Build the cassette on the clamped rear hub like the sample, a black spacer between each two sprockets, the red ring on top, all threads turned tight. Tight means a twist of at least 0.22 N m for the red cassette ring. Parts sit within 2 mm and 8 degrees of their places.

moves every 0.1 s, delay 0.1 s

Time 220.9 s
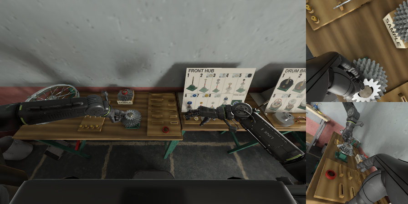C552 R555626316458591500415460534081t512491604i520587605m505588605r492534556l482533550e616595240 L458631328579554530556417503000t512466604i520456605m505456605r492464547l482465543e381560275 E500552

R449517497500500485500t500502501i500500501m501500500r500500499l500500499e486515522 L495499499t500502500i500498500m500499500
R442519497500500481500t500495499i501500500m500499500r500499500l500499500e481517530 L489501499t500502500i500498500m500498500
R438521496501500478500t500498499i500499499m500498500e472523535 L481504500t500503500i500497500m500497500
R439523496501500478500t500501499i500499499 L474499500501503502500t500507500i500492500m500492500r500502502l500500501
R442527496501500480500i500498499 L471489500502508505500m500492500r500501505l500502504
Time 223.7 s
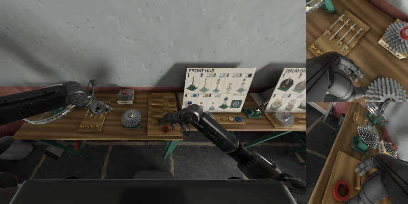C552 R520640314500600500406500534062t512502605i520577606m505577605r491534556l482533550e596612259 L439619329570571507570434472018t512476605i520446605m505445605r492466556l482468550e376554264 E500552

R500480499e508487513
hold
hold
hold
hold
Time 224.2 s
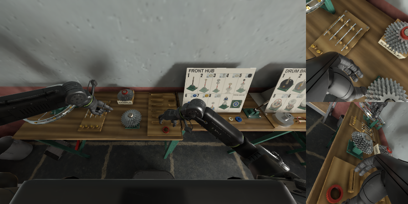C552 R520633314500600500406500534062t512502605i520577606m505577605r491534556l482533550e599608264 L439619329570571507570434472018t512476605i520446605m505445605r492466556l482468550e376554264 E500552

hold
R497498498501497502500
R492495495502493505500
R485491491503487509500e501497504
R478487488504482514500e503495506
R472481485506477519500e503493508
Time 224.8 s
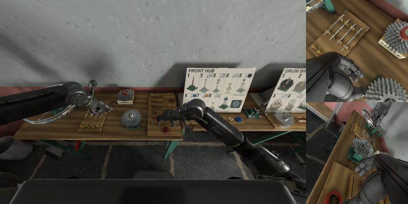C552 R516631313493600502403493525062t512502605i520577606m505577605r491534556l482533550e599607264 L439619329570571507570434472018t512476605i520446605m505445605r492466556l482468550e376554264 E500552

R467474484508475524500e503493508
R464467483511475529500e503492508
R463459484513477534500e504491509
R465452488515482538500e505490510
R469446496516489540500e505489510
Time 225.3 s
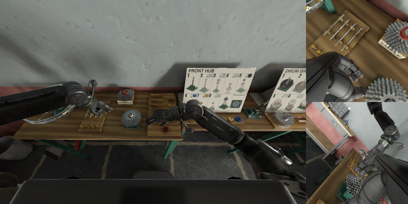C552 R501618307456589507411457488062t512502605i520577606m505577605r491534556l482533550e600604267 L439619329570571507570434472018t512476605i520446605m505445605r492466556l482468550e376554264 E500552

R475445507516498540500e505488510
R483447520515508537500e505487510
R491455534513518531500e505487510
R500467547510527523500e505487510
R508484554507533512500e505486509
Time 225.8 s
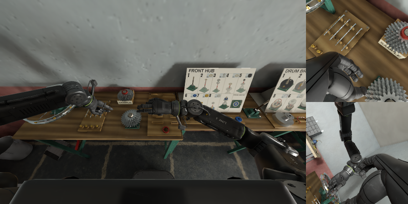C552 R491596314419553526442422477062t512502605i520577606m505577605r491534556l482533550e603599272 L439619329570571507570434472018t512476605i520446605m505445605r492466556l482468550e376554264 E500552

R515504556501535500500
R521523551495534489500e506485508
R526538541489530481500e506484508
R529550526482524474500e507483507
R529556509477517471500e507482507
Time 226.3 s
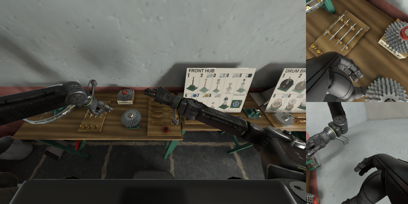C552 R498601336443558558433426508062t512502605i520577606m505577605r491534556l482533550e605592275 L439619329570571507570434472018t512476605i520446605m505445605r492466556l482468550e376554264 E500552

R529556493473510471500e507482507
R528553480471505472500e506483507
R527546470471500474500e506483506
R524538464472497477500e505484506
R523530461474495480500e504486505
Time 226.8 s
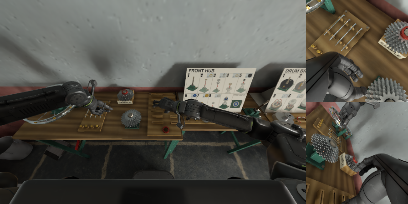C552 R511624331479592533413467538062t512502605i520577606m505577605r491534556l482533550e608586277 L439619329570571507570434472018t512476605i520446605m505445605r492466556l482468550e376554264 E500552

R520523463476494484500e503488504
R516516467480494487500
R513510473485494491500
R509506481489496494500
R505503489
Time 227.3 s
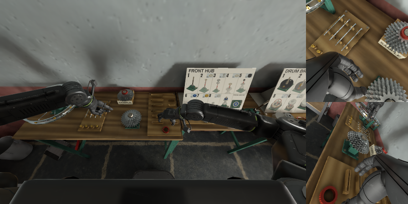C552 R519633316498600504407497536062t512502605i520577606m505577605r491534556l482533550e610581279 L439619329570571507570434472018t512476605i520446605m505445605r492466556l482468550e376554264 E500552

hold
hold
hold
R500502499
R501515499
R501530498
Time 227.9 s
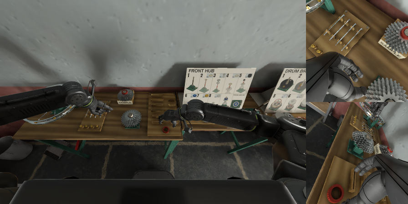C552 R520634314500600500406500535062t512502605i520577606m505577605r491534556l482533550e610580279 L439619329570571507570434472018t512476605i520446605m505445605r492466556l482468550e376554264 E500552

R501540498500499500500
R501541498
R501529499
R501515499
hold
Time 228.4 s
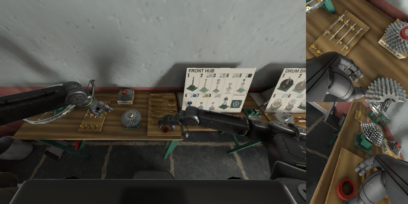C552 R520648314500600500406500534062t512502605i520577606m505577605r491534556l482533550e608586277 L439619329570571507570434472018t512476605i520446605m505445605r492466556l482468550e376554264 E500552

hold
hold
R500505499i500498500m500497500 L491498499
R500510499t500502500i500496500m500495500 L480496499
R500512499i500496500 L472494499
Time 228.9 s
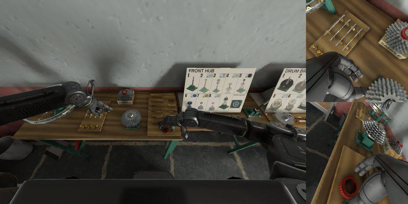C552 R520650314500600500406500534061t512502605i520576606m505575605r491534556l482533550e608587277 L438619328570571507570434472018t512476605i520446605m505445605r492466556l482468550e376554264 E500552

R500510499i500496500m500495500 L469493499
Rt500502500i500496500m500495500 L468493499
Ri500496500m500495500 L468494499
Ri500496500m500495500 L469494499
Rt500502500i500495500m500495500 L471494499
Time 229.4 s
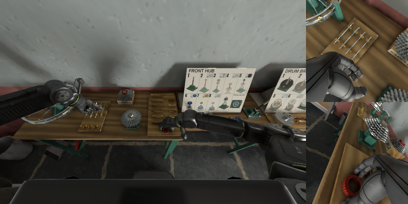C552 R520653314500600500406500534052t513504605i520569606m505569605r491534556l482533550e607588277 L425617329570571507570434472018t512476605i520446605m505445605r492466556l482468550e373554255 E500552

Ri500495500m500495500 L480495499
Ri500495500m500495500
Rt500502500i500495500m500495500
Ri500494500m500495500
Rt500502500i500494500m500495500
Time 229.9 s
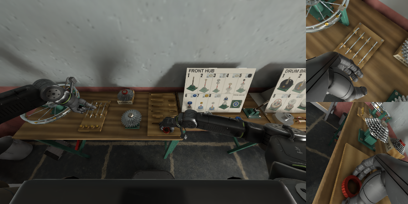C552 R520653314500600500406500534045t513506605i520564606m505562605r491534556l482533550e607588277 L418615329570571507570434472018t512476605i520446605m505445605r492466556l482468550e372554251 E500552

Rt500503500i500494500m500495500
Ri500493500m500495500
R502501499t500500499i500493500m500497500
R502501499500500499500t500499499i500492499m500500499
R502500499t500499500i500491499
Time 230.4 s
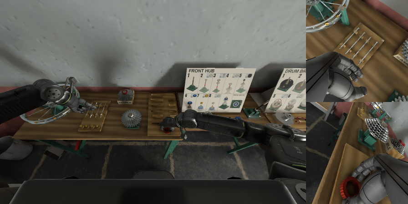C552 R520653314499600500406499534039t513506605i520558606m505557606r491534556l482533550e607588277 L418615329570571507570434472018t512476605i520446605m505445605r492466556l482468550e372554251 E500552

R502492499t500506500i499495499m500497499
R500481499t501517499i498493498m500493498r500500498l500500499
R495466501t502527497i498491497m500489497l501500498
R487456502t502527496i498488496r500500497
R474454506t502527495i498486495m500489496l501500498
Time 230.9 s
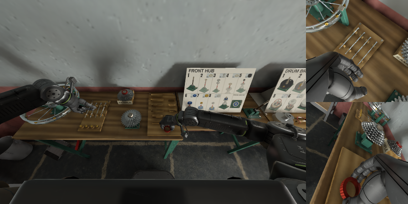C552 R519646314500600500406500534036t512507604i520556606m505556605r491534554l482533549e607587278 L418615329570571507570434472018t512476605i520446605m505445605r492466556l482468550e372554251 E500552

R462458509t502522497i498487496m500490497r500500498l500500498
R452464512t502519498i499489497m500491497r500500498l500500498e464499537
R447469513r500500498l500500498e457499539
R443474514r500500498
R442480514r500500498l500501498
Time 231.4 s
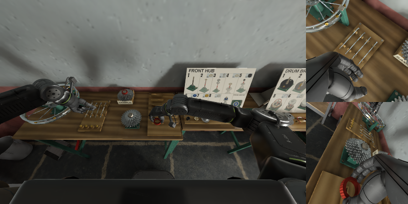C552 R502630319501600500406501534036t512507605i521556606m506555605r492534551l482533546e597585290 L418615329570571507570434472018t512476605i520446605m505445605r492466556l482468550e372554251 E500552

R440486515t502521498m499491497r500500498
R440491515t503523496i497488496m499490496r500501498l500501498
R441494515t503525496i497487496m499489496
R445497514t503527495r500501499l500501499
R456503511i498486496r500501499
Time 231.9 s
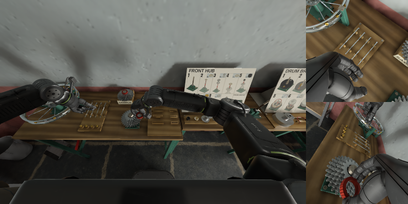C552 R477625326501600499406501534035t513507605i520556606m505555605r492534548l482534543e574585302 L418615328570571507570434472018t512476605i520446605m505445605r492466556l482468550e373554251 E500552

R470508507t502526496
R485508503
L502499499
Rt501519498i498489497m500491497r500501499
R501501499
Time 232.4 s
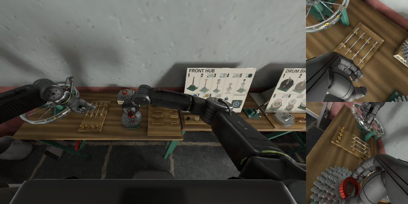C552 R467628328501600500406501534035t513508605i520556606m505555605r492535548l482535543e561586304 L419615328570571507570434472018t512476605i520446605m505445605r492466556l482468550e373554251 E500552

hold
hold
R497501501
R494502502
R495504502
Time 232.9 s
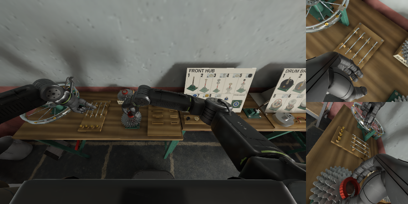C552 R466628329500600500406500534036t513507605i520555606m505555605r492536547l482535543e561587304 L419615328570571507570434472018t512476605i520446605m505445605r492466556l482468550e373554251 E500552

R497505500
R500505500
R501505499
R501504499
R501504499501503500500
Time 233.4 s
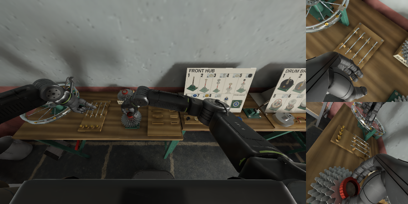C552 R465630329500600500406500534036t513507605i520555606m505555605r492536547l482535543e559587304 L419615328570571507570434472018t512476605i520446605m505445605r492466556l482468550e373554251 E500552

R502502500501519500500
R503501501500537500500t501521497i499490497m499491496
R504501501500550500500e488512494
R505501501500556500500t502524497i499489497m499490496e481500501
R504500500501558501500t502525496i498487496m500489496e474482510
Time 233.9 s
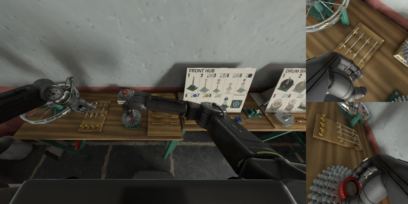C552 R465631330501600500427501568035t512507605i521556606m505555605r492536547l482535543e558591302 L419615329570571507570434472018t512476605i520446605m505445605r492466556l482468550e373554251 E500552

R503500499500558501500t503526495m500488495e463443525
R504501498500558500500e447408529
R506501499501559499500t507525496e432395519
R508500500501560498500e425407501
R508500499502558498500t510524496i497486495m499485494e428432486 Le500501500
